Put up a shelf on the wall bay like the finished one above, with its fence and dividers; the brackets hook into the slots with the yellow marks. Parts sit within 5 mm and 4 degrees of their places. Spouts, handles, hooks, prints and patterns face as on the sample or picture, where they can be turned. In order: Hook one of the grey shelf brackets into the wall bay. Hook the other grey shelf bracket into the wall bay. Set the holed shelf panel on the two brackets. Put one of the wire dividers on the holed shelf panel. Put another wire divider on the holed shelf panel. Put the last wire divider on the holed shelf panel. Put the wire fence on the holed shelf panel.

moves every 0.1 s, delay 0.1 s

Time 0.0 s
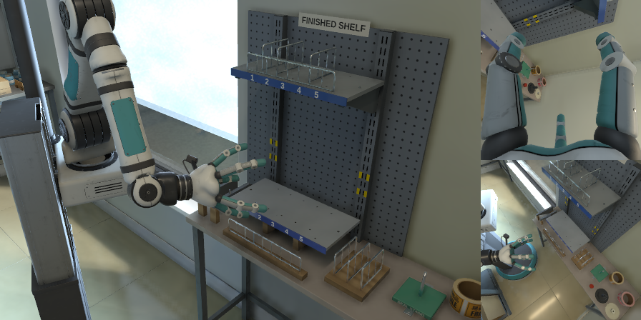C528 R503638479592513536538464415158t500410647i585472647m553573647r447573647l415472647e416541496

hold
R500499501 B496497500
B487492500
B479487500
R496499496 B478485500
B485490500
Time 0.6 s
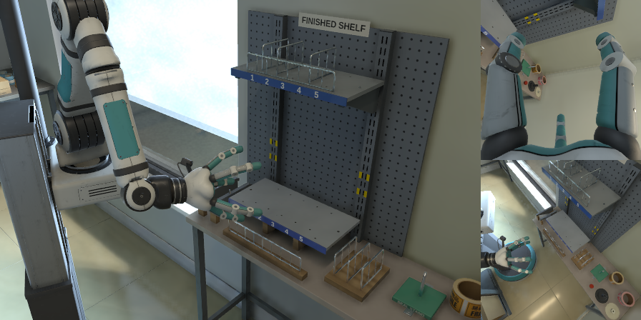C528 R498638472592513536538464415158t500410647i585472647m553573647r447573647l415472647e411541489

hold
hold
hold
hold
hold
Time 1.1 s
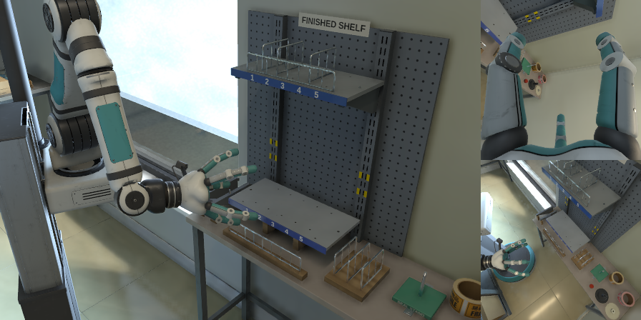C528 R498638471592513536538464415158t500410647i585472647m553573647r447573647l415472647e410541488

hold
hold
hold
hold
R500501501
R500505500e500506500
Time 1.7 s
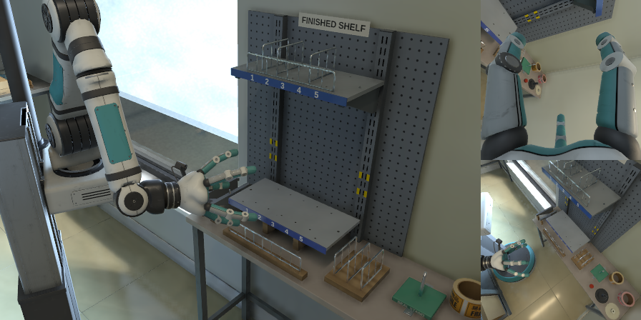C528 R497638471592513536538464415158t500410647i585472647m553573647r447573647l415472647e410541488

R499511500e499512501
R499517501e499518501
R500521501e501521499
R500526501e503523495
R500524500e502522496
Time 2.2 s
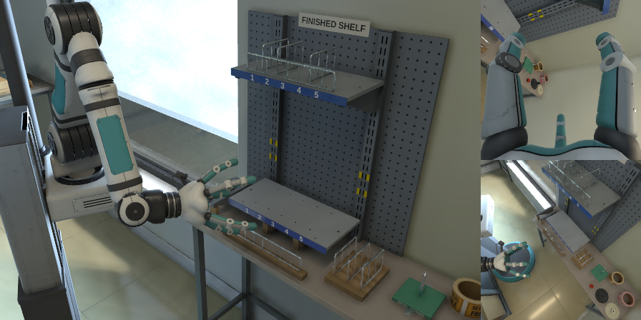C528 R497647471592513536538464415158t500410647i585472647m553573647r447573647l415472647e411551487

R500520500e500520500
R499518501e499519501
R499519501e500519500
R500518500e500519501
R500518500e499519501
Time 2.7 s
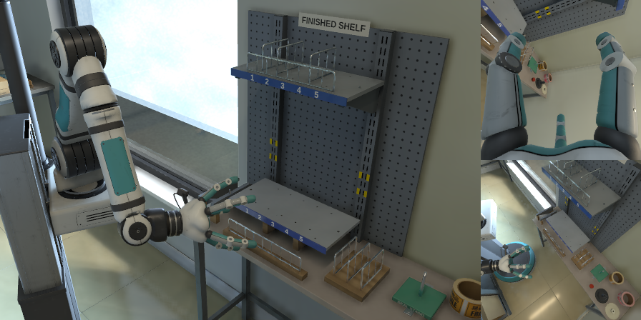C528 R497659471592513536538464415158t500410647i585472647m553573647r447573647l415472647e411562486

R499519501e499519501
R499519501e499520501
R500519500e499520501
R500520500e500521500
R500521501e500521499
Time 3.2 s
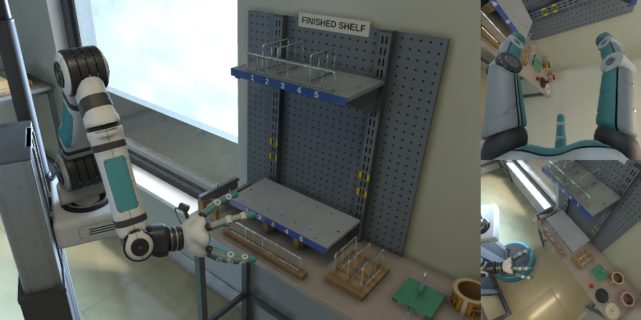C528 R497670471592513536538464415158t500410647i585472647m553573647r447573647l415472647e411574487

R500520501e500520500
R499516500e498518503
R499510500e496514505
Re498507504
hold
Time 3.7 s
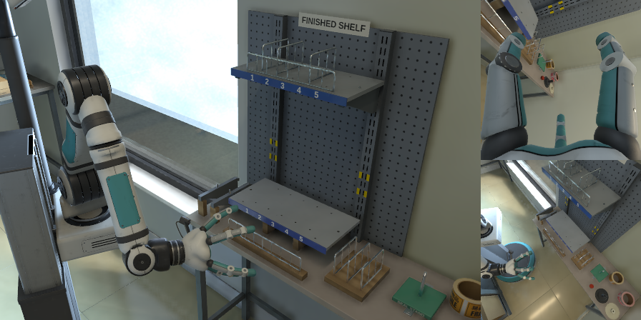C528 R497679471592513536538464415158t500410647i585472647m553573647r447573647l415472647e410582488

hold
hold
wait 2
Ri504499498l496499498
Ri512496494l488496494
Ri513496493l487496493
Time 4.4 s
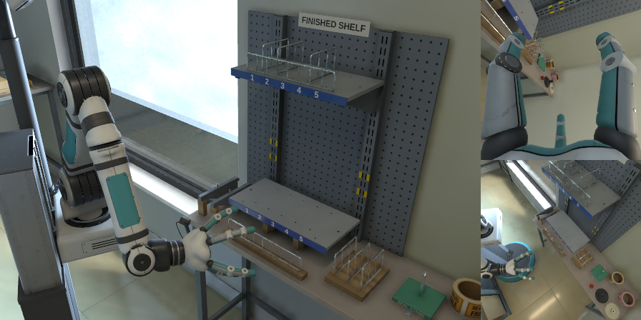C528 R497679471592513536538464415158t500410647i587472646m553573647r447573647l413472646e410582488

Ri517494490l483494490
Ri513496491l487496491
Ri512496491l488496491
Ri509497492l491497492
hold
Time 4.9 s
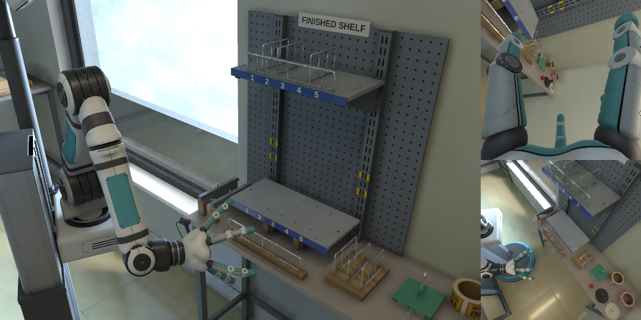C528 R497679471592513536538464415158t500410647i608465633m553573647r447573647l392465633e410582488

R500500501t500501500i503499497m499499500r501499500l497499497
R501499507500499502500t500505500m497496500r503496500
R503499515500497504500t500508500m495494500r505494500
R505498524499496507500t500510500m494492500r506492500
R505498531499495510500t500510500m494492500r506492500
